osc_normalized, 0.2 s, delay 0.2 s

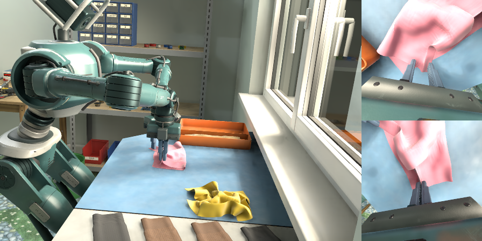R 405 -86 777, 0 1 -100, 100 -4 0, 2. L 367 76 760, 1 0 -100, -72 -69 -1, 31. Base. Camera 520 -1227 1242, -5 96 -28, 100 7 6

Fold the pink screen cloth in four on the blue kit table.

[0.000, 0.000, 0.000, 0.000, 0.000, 0.000, 0.97, -0.003, -0.005, -0.003, 0.000, 0.000, 0.000, 0.49, 0.000, 0.000, 0.000]
